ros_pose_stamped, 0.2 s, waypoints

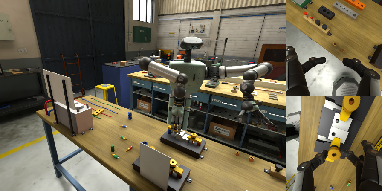R 553 -104 127, 1 0 -100, 99 -14 1, 30, tips 0 -25 144, 23 78 145, 0 23 146, -23 77 145. L 587 334 189, 57 2 -82, 4 -100 0, 39, tips 0 30 129, 23 -101 131, 0 -28 131, -23 -103 129. Base. Camera 1435 -231 655, -93 -11 -35, -12 99 2
right_pose: {position: {x: 0.5526, y: -0.1040, z: 0.1272}, orientation: {x: 0.754, y: 0.657, z: 0.003, w: 0.002}}
right_gripper: {position: 0.0298}
right_thumb: {thumb_x: 0.0000, thumb_y: -0.0249, thumb_z: 0.1444}
right_index: {index_x: 0.0230, index_y: 0.0776, index_z: 0.1454}
right_middle: {middle_x: 0.0000, middle_y: 0.0226, middle_z: 0.1463}
right_ring: {ring_x: -0.0230, ring_y: 0.0772, ring_z: 0.1454}
left_pose: {position: {x: 0.5873, y: 0.3344, z: 0.1889}, orientation: {x: -0.955, y: -0.019, z: -0.297, w: 0.006}}
left_gripper: {position: 0.0394}
left_thumb: {thumb_x: 0.0000, thumb_y: 0.0295, thumb_z: 0.1289}
left_index: {index_x: 0.0230, index_y: -0.1007, index_z: 0.1309}
left_middle: {middle_x: 0.0000, middle_y: -0.0276, middle_z: 0.1309}
left_ring: {ring_x: -0.0230, ring_y: -0.1026, ring_z: 0.1289}
base: {forward: 0.0000, left: 0.0000, turn_left: 0.000}

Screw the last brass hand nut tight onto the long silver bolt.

right_pose: {position: {x: 0.5520, y: -0.1055, z: 0.1265}, orientation: {x: 0.752, y: 0.659, z: 0.003, w: 0.003}}
right_gripper: {position: 0.0157}
right_thumb: {thumb_x: 0.0000, thumb_y: -0.0229, thumb_z: 0.1435}
right_index: {index_x: 0.0230, index_y: 0.0775, index_z: 0.1455}
right_middle: {middle_x: 0.0000, middle_y: 0.0196, middle_z: 0.1453}
right_ring: {ring_x: -0.0230, ring_y: 0.0778, ring_z: 0.1456}
left_pose: {position: {x: 0.5876, y: 0.3343, z: 0.1887}, orientation: {x: -0.955, y: -0.019, z: -0.296, w: 0.006}}
left_gripper: {position: 0.0399}
left_thumb: {thumb_x: 0.0000, thumb_y: 0.0303, thumb_z: 0.1291}
left_index: {index_x: 0.0230, index_y: -0.1034, index_z: 0.1284}
left_middle: {middle_x: 0.0000, middle_y: -0.0272, middle_z: 0.1307}
left_ring: {ring_x: -0.0230, ring_y: -0.1027, ring_z: 0.1288}
base: {forward: -0.0002, left: 0.0000, turn_left: 0.000}
